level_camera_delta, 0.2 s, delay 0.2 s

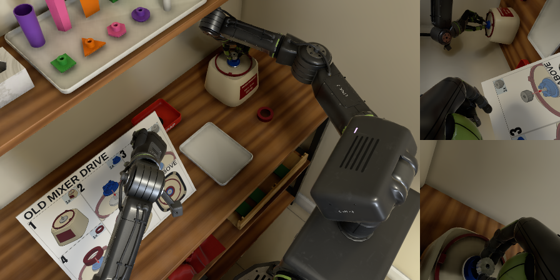R 94 979 981, -1 100 1, 82 1 57, 16, tips 14 30 124, 23 62 125, 6 62 124, -10 42 56, -22 42 51. L -162 850 514, -58 72 37, -53 0 -85, 30, tips 15 -15 124, 15 -78 126, 7 -43 74, -10 -40 66, -21 -39 60. Base. Camera 1144, 1 84 55, 100 -1 0

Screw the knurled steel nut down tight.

R500500498499509500485t505514496i499493498m500494498r499501499l500500500 L500500500500500500499t500500500i500500500m500500500r500500500l500500499 B500500500
